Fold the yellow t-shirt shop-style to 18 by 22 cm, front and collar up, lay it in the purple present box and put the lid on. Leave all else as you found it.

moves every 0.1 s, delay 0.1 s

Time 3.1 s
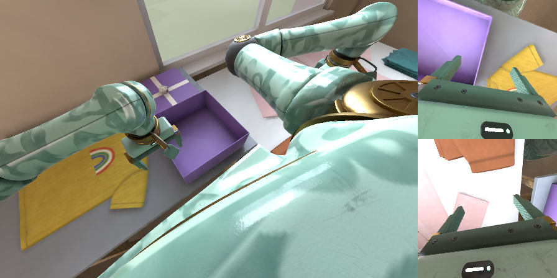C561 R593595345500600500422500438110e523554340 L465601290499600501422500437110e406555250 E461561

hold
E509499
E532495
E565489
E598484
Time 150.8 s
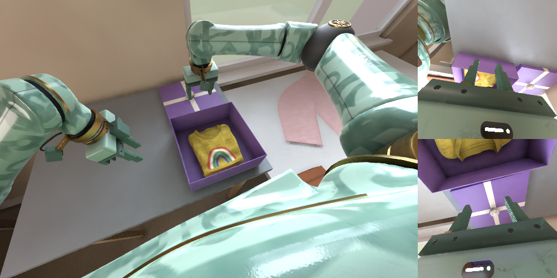C558 R489597362491598519407499462075e566539333 L450591293524597511464499593036e389570244 E475558

R484508539506500502500
R485515535505499501500
R486522532504499501500
R488526527
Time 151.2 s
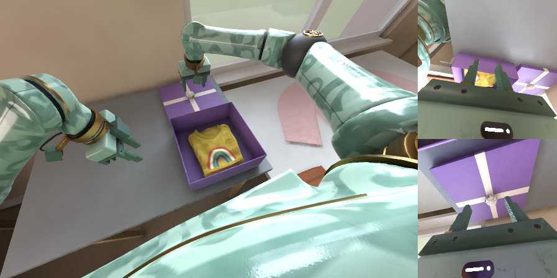C558 R482602378488596525408499461075e556544333 L450591293524597511464499593036e389570244 E475558

R490527522502500501500
R493524517
R495520513502500501500
R497515509
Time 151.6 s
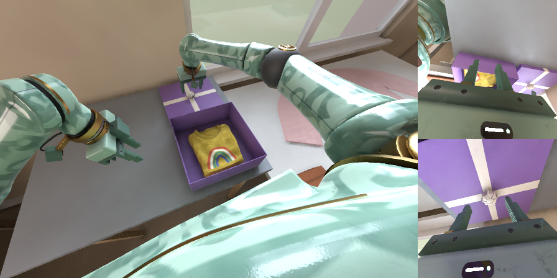C558 R478612388487596527408499461075e545550331 L450591293524597511464499593036e389570244 E475558

R498510505 L500500499
R498505502501500500500
hold
hold
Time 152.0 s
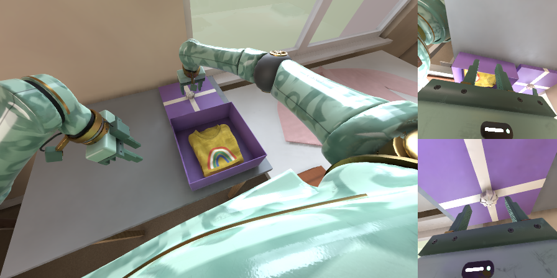C558 R477616390487595528408499461075e541553330 L450591293524596511464499593036e389570244 E475558

hold
R501501500500500500491
R500503501
R499504501
R499505501
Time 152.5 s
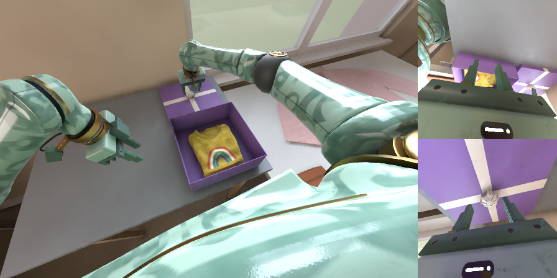C558 R477617390487595528408499461066e541553330 L450591293524596511464499593036e389570244 E475558

R499505501
R500505501
R500505501
R499505501
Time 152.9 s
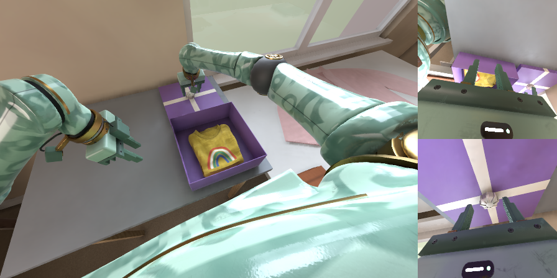C558 R477619391487595528408499461066e539554329 L450591293524597511464499593036e389570243 E475558

R499504500501500500500
R500504500
R500505501
R499505501
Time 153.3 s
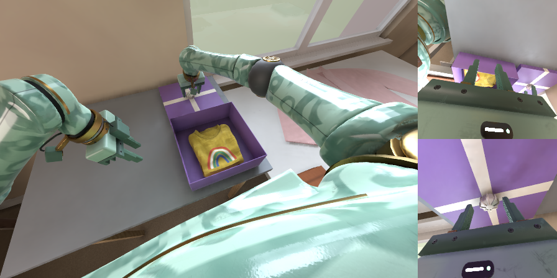C558 R477621391487595528408499461066e538555329 L450591293524596511464499593036e389570244 E475558

R499505501
R500505501
R499505501
R499505501
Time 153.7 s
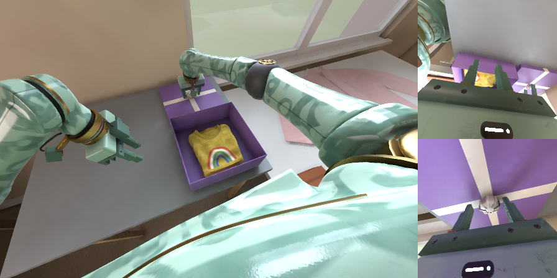C558 R476624392487595528408499461066e536557328 L450591293524597511464499593036e389570243 E475558

R499503501
R500501500
hold
hold
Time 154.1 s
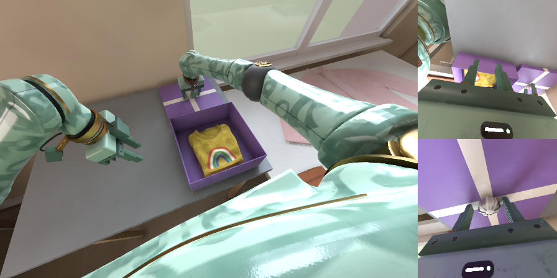C558 R476626392487595528408499461066e534557327 L450591293524597511464499593036e389570243 E475558

hold
R500499500500501500496
hold
R500499499500500500496
R500500499500500500496
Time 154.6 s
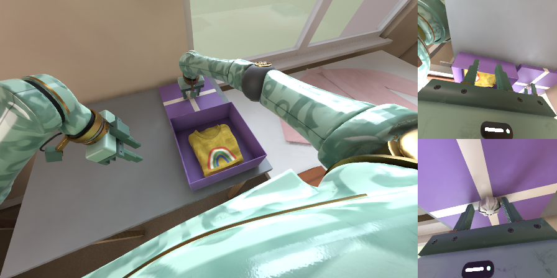C558 R476626392487595529408499462062e533557327 L450591293524596511464499593036e389570243 E475558

R501500500500500500496
R500499500500500500496
R500499500500500500496
R500499499500500500496
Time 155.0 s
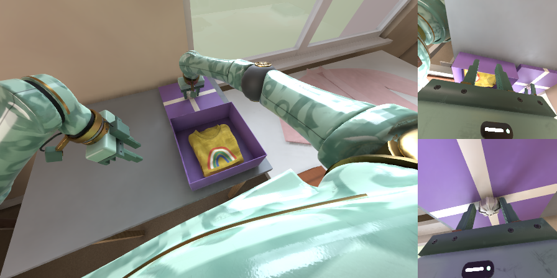C558 R476626392487595528408499462054e533557327 L450591293524596511464499593036e389570243 E475558

R500499499500500500496
R501500500500500500496
R500500500500500500496
R500500499500500500496
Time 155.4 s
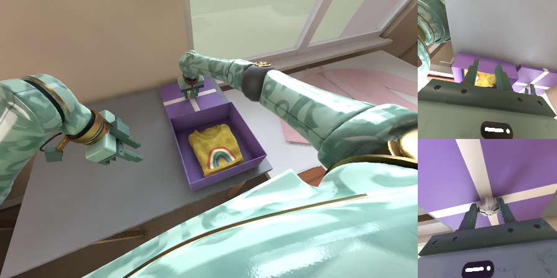C558 R476626392487595528408499462046e533557327 L450591293524596511464499593036e389570244 E475558

R500499499500500500496
R501499500500500500496
hold
R500499499500500500496
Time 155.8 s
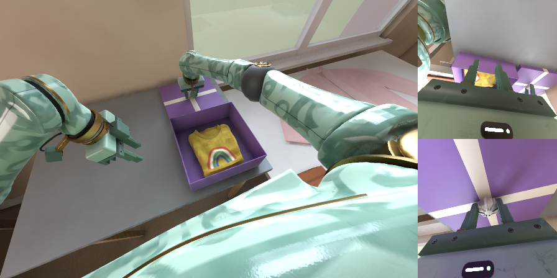C558 R476626392487595528408499462041e533557327 L450591293524596511464499593036e389570243 E475558

hold
hold
R500499500
hold
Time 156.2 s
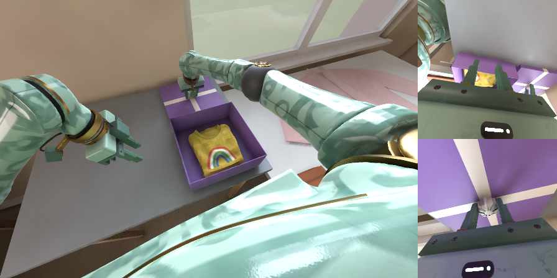C558 R476626392487595528408499462040e533557327 L450591293524596511464499593036e389570243 E475558

hold
hold
R500496500
R500491499
R500485499
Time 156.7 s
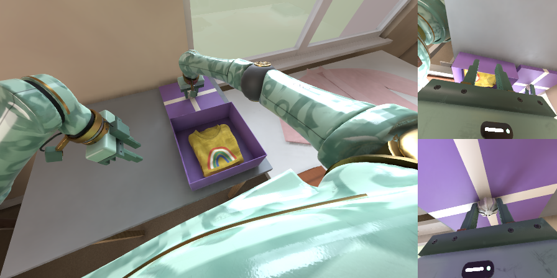C558 R476625392488595528408499462040e533557327 L450591293524596511464499593036e389570243 E475558

R500479500
R501474500
R501471499
R500469499
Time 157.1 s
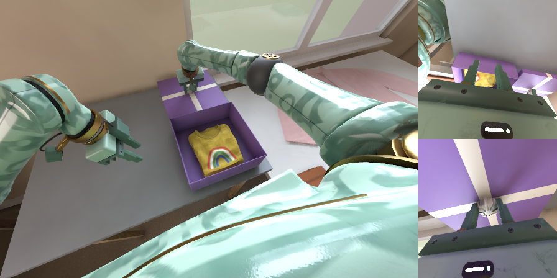C558 R476616392488595528408499462040e536554329 L450591293524596511464499593036e389570243 E475558

R500470499e507483505
R501470497e509483505
R502471495e510484504
R502473494
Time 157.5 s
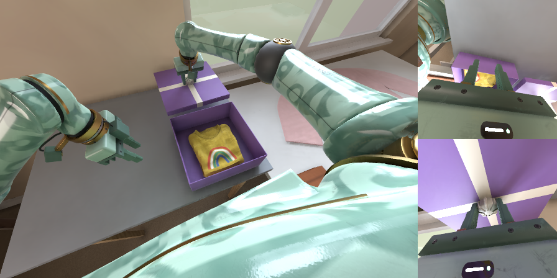C558 R476603391488595528408499462040e540547331 L450591293524596511464499593036e389570243 E475558

R503478494
R502484496
R501490497
hold
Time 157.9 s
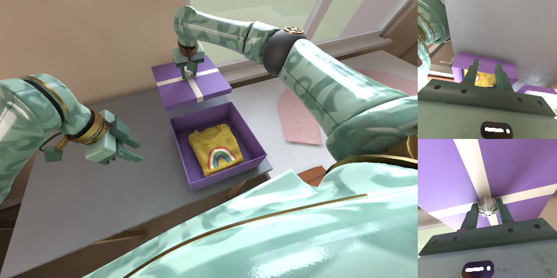C558 R477594389488595528408499462040e544542332 L450591293524596511464499593036e389570244 E475558

R500497499
hold
hold
R501500497
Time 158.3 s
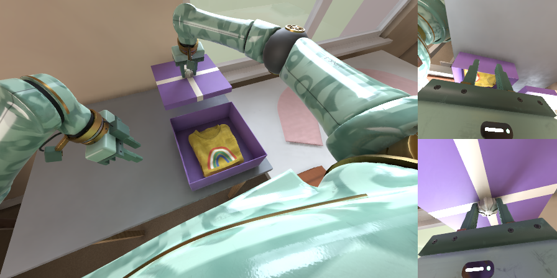C558 R477593389488595528408499462040e544541332 L450591293524596511464499593036e389570244 E475558

R503499494
R505499490
R505498487
R507498482
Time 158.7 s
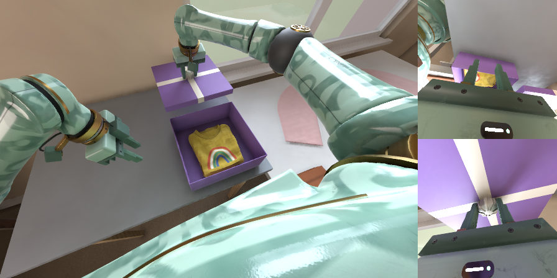C558 R479593386488595529407499462040e547541332 L450591293524596511464499593036e389570244 E475558

R509498478
R511498473
R512498469
R513499466
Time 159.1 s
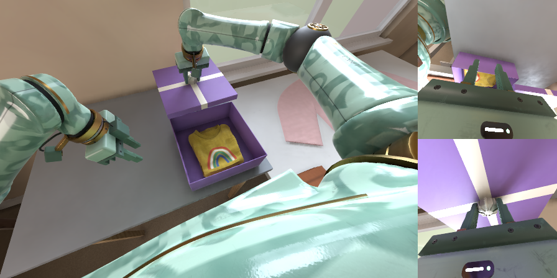C558 R483593376487595529407499462040e556541333 L450591293524596511464499593036e389570243 E475558

R514499465499501500500
R514499464
R514499464
R514500464
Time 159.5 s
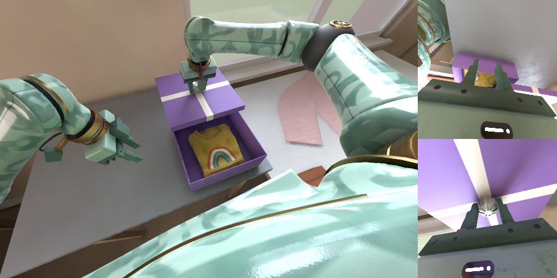C558 R489593361487595529407499463040e566540332 L450591293524596511464499593036e389570243 E475558

R514501464
R515501464
R515502463500501500500
R514503463
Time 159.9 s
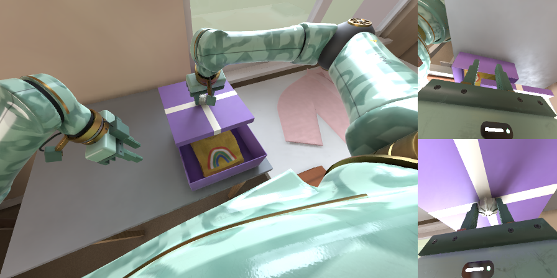C558 R495593346487595529407499463040e574538331 L450591293524596511464499593036e389570244 E475558

R514503465
R513503467499500499500
R512504469
R511506473
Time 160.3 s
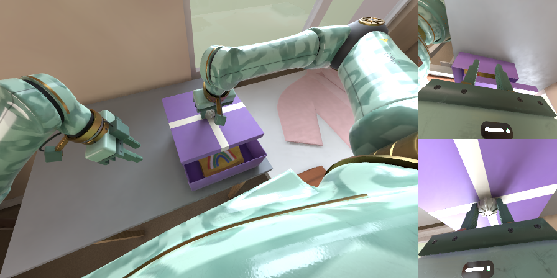C558 R501595331487595529407499464040e579538330 L450591293524596511464499593036e388570244 E475558

R509506477
R507507481
R505506486
R504504490
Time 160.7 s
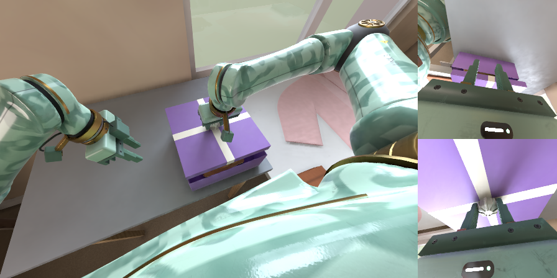C558 R505598322488595528407499464040e580538330 L450591293524596511464499593036e388570244 E475558

R503503493
hold
R500500499
hold
hold
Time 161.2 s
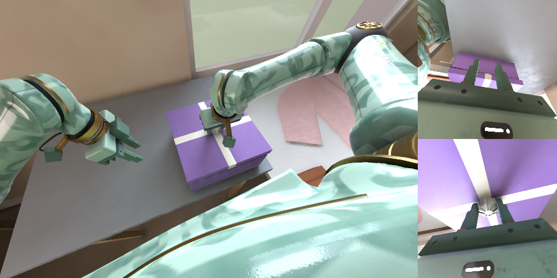C558 R506599319488595528407499464040e580539329 L450591293524597511464499593036e389570244 E475558

hold
R500500498500501500500
R501501497
R501502496
R500502497
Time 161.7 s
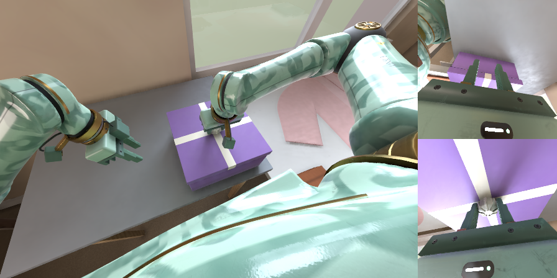C558 R506600319488595528407499464040e580539330 L450591293524596511464499593036e389570244 E475558

R500501498
hold
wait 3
R500501500
R500503500
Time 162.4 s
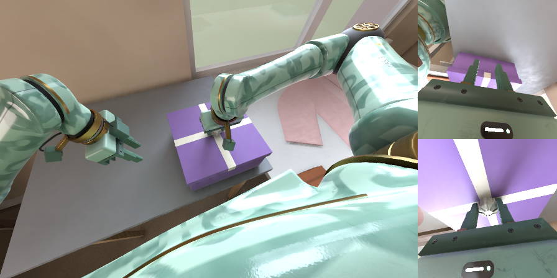C558 R506600318488595528407499464040e580540330 L450591293524597511464499593036e389570244 E475558

R500504499
R500504499
R500503499
R501503500
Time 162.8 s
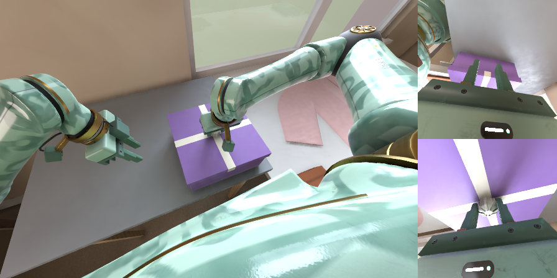C558 R506602318488595528407499465040e579541330 L450591293524597511464499593036e389570244 E475558

R501504500
R500504499
R500503499
R500503500
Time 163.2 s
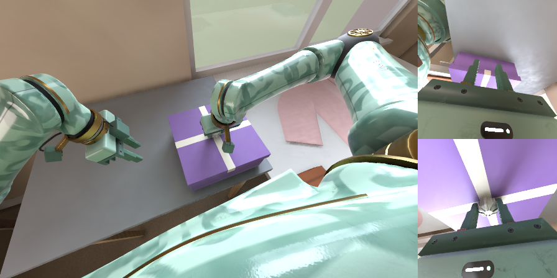C558 R506604318488595528407499464040e579542330 L450591293524597511464499593036e388570244 E475558

R500503500
R500503500
R500504499
R500504499
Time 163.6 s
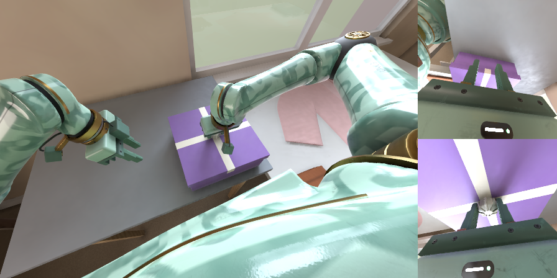C558 R506605318488595528407499464040e579543329 L450591293524597511464499593036e388570244 E475558

R500503500
R501503500
hold
R500500500
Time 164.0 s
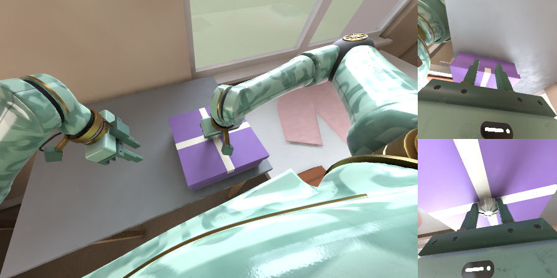C558 R506607318488595529407499465041e579544329 L450591293524596511464499593036e389570244 E475558

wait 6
R500501500
R500502500
hold
R500502500
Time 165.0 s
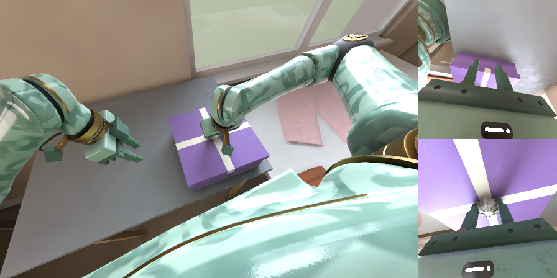C558 R506607318488595528406499465041e579544329 L450591293524596511464499593036e388570244 E475558

hold
R500503500
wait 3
R500502500
hold
hold
R500502500500500500529
R500501500
hold
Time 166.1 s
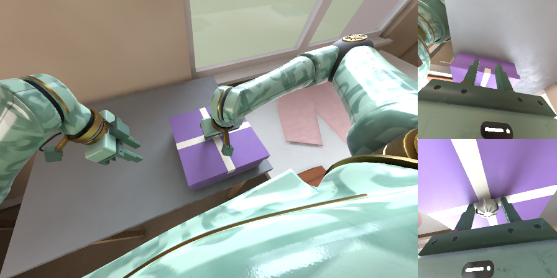C558 R506607318488595529406499465069e579544329 L450591293524596511464499593036e389570244 E475558

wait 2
R500500500
R500496499
R500490499
R500481498
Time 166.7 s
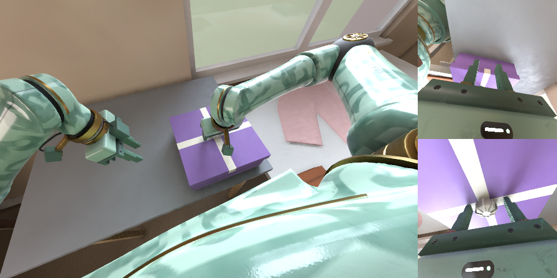C558 R506606318488595528406499465070e579544329 L450591293524597511464499593036e389570244 E475558

R501473497
R501469498499499500500
R503468500498497499500
R513470507496493497500
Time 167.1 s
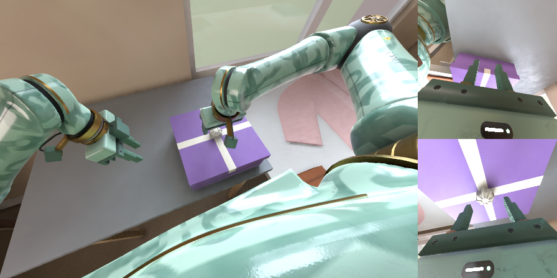C558 R506594317488595528407499464070e580537330 L450591293524596511464499593036e389570244 E475558

R524473515495489495500
R534478521494488495500
R539483525494488495500
R539489524496486495500
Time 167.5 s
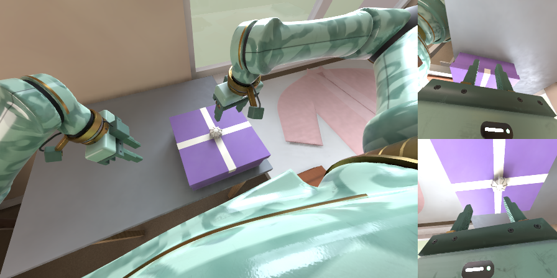C558 R518583325490598519414501449070e593531324 L450591293524596511464499593036e388570244 E475558

R536493522497485495500
R534495521498484495500
R533496521498484496500
R533497521498484497500
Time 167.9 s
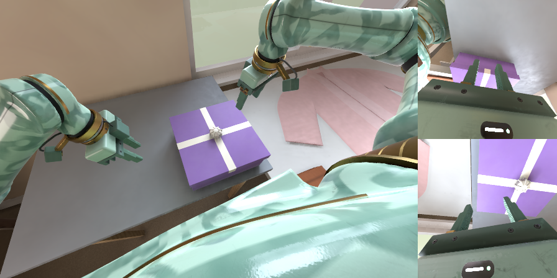C558 R533580335493599512428504431070e607532315 L450591293524596511464499593036e389570244 E475558

R531497519498485497500
R527498516499487497500
R522499513499490497500
R515500509500493498500
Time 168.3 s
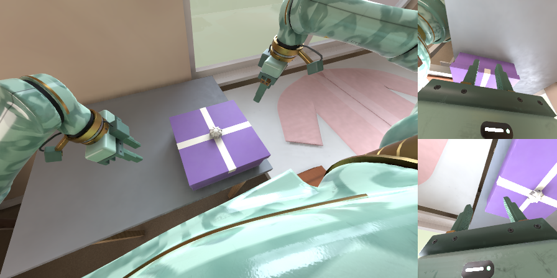C558 R546579343495600508444504417070e614534308 L450591293524596511464499593036e388570244 E475558

R509500505500495499500
R505499502
hold
hold
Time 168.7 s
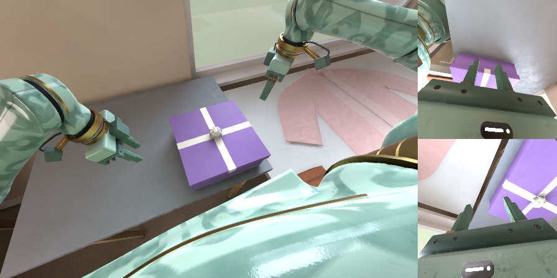C558 R549579345496600507449504414070e615534307 L450591293524597511464499593036e388570244 E475558

hold
hold
hold
hold
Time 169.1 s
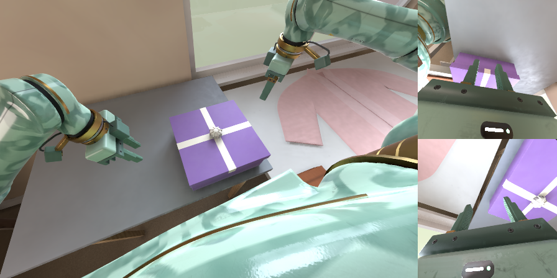C558 R549579345496600508449505414070e615534307 L450591293524597511464499593036e388570244 E475558

R500500500
hold
hold
hold
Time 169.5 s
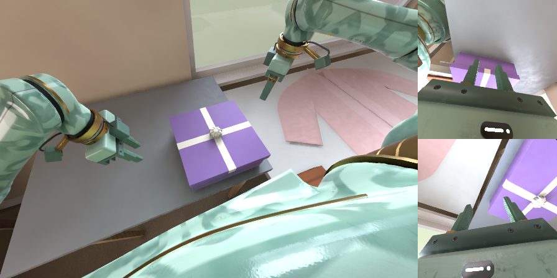C558 R549579345496600508449505414070e615534307 L450591293524597511464499593036e388570244 E475558

done
